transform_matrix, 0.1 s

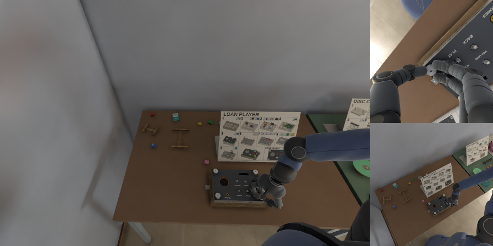R 352 -448 59, 0 1 -100, 89 45 0, 11, tips 0 -21 159, 15 10 161, -15 15 162. Base. Camera 130 -26 924, 66 -15 -74, -23 -97 0
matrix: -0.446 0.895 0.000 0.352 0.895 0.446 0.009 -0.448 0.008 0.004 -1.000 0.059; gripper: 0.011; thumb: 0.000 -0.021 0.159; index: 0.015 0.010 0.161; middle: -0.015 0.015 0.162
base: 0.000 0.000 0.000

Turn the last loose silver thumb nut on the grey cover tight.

matrix: -0.188 0.982 0.000 0.355 0.982 0.188 0.005 -0.451 0.005 0.001 -1.000 0.059; gripper: 0.000; thumb: 0.000 -0.004 0.149; index: 0.015 -0.004 0.152; middle: -0.015 -0.004 0.150
